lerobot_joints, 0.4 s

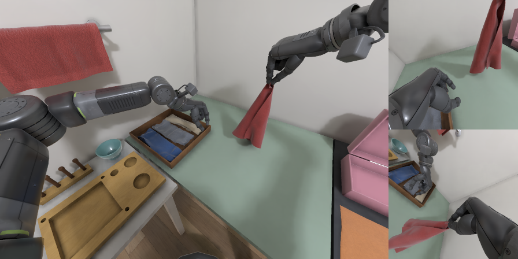R joints 116 42 -72 91 93 -67 -11, 592 -126 1110, 39 2 -92, 48 85 23, 0, tips 14 42 125, 18 51 126, 6 45 63, -10 43 56, -22 42 51. L joints 113 42 -99 95 98 -45 39, 576 69 924, -16 -39 -91, -92 38 0, 13, tips 15 -28 124, 15 -66 125, 7 -44 74, -10 -41 66, -21 -39 60. Torso joints 174. Base. Head 12 32. Camera 171 18 1262, 73 17 -66, 20 -98 -4
{"right_j1.pos": 116.4, "right_j2.pos": 42.0, "right_j3.pos": -71.5, "right_j4.pos": 90.6, "right_j5.pos": 92.5, "right_j6.pos": -66.5, "right_j7.pos": -11.2, "right_grip.pos": 0, "right_thumb_x.pos": 14.0, "right_thumb_y.pos": 41.8, "right_thumb_z.pos": 124.9, "right_index_x.pos": 17.5, "right_index_y.pos": 50.9, "right_index_z.pos": 125.6, "right_middle_x.pos": 6.5, "right_middle_y.pos": 45.0, "right_middle_z.pos": 62.6, "right_ring_x.pos": -10.3, "right_ring_y.pos": 43.0, "right_ring_z.pos": 56.1, "right_little_x.pos": -21.9, "right_little_y.pos": 41.8, "right_little_z.pos": 51.1, "left_j1.pos": 112.8, "left_j2.pos": 41.6, "left_j3.pos": -98.8, "left_j4.pos": 94.8, "left_j5.pos": 98.5, "left_j6.pos": -45.0, "left_j7.pos": 38.9, "left_grip.pos": 13, "left_thumb_x.pos": 14.9, "left_thumb_y.pos": -27.6, "left_thumb_z.pos": 124.2, "left_index_x.pos": 15.1, "left_index_y.pos": -66.3, "left_index_z.pos": 125.3, "left_middle_x.pos": 6.6, "left_middle_y.pos": -44.1, "left_middle_z.pos": 74.0, "left_ring_x.pos": -9.9, "left_ring_y.pos": -40.5, "left_ring_z.pos": 66.2, "left_little_x.pos": -21.5, "left_little_y.pos": -39.2, "left_little_z.pos": 59.9, "t1.pos": 174.4, "forward.pos": 0.0, "left.pos": 0.0, "turn_left.pos": 0.0, "pan.pos": 11.6, "tilt.pos": 31.5}

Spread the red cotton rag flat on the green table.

{"right_j1.pos": 116.4, "right_j2.pos": 42.0, "right_j3.pos": -71.5, "right_j4.pos": 90.6, "right_j5.pos": 92.5, "right_j6.pos": -66.5, "right_j7.pos": -11.2, "right_grip.pos": 0, "right_thumb_x.pos": 17.0, "right_thumb_y.pos": 64.8, "right_thumb_z.pos": 115.5, "right_index_x.pos": 20.6, "right_index_y.pos": 28.5, "right_index_z.pos": 114.8, "right_middle_x.pos": 6.5, "right_middle_y.pos": 45.0, "right_middle_z.pos": 62.5, "right_ring_x.pos": -10.5, "right_ring_y.pos": 43.0, "right_ring_z.pos": 55.8, "right_little_x.pos": -21.2, "right_little_y.pos": 41.0, "right_little_z.pos": 51.8, "left_j1.pos": 112.8, "left_j2.pos": 41.6, "left_j3.pos": -98.8, "left_j4.pos": 94.8, "left_j5.pos": 98.5, "left_j6.pos": -45.0, "left_j7.pos": 38.9, "left_grip.pos": 13, "left_thumb_x.pos": 14.7, "left_thumb_y.pos": -27.7, "left_thumb_z.pos": 124.3, "left_index_x.pos": 14.9, "left_index_y.pos": -66.7, "left_index_z.pos": 125.3, "left_middle_x.pos": 6.6, "left_middle_y.pos": -44.1, "left_middle_z.pos": 74.0, "left_ring_x.pos": -9.9, "left_ring_y.pos": -40.6, "left_ring_z.pos": 66.2, "left_little_x.pos": -21.1, "left_little_y.pos": -38.5, "left_little_z.pos": 59.3, "t1.pos": 174.4, "forward.pos": 0.1, "left.pos": 0.1, "turn_left.pos": 0.0, "pan.pos": 11.6, "tilt.pos": 31.5}
